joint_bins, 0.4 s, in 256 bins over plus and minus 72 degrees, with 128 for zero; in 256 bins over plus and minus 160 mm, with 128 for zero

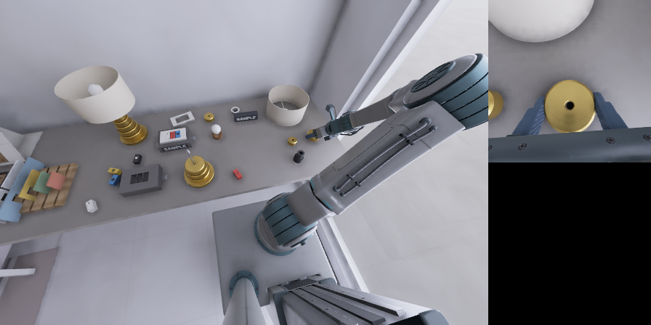R joints 76 40 30 115 31 18 86, 457 -333 19, 51 10 -86, 20 -98 0, 65. Torso joints 480. Base. Head -12 59. Camera -10 135 656, 51 -11 -85, -21 -98 0

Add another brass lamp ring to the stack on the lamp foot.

127 117 128 130 128 139 129 128 128 128 128 128 128 128
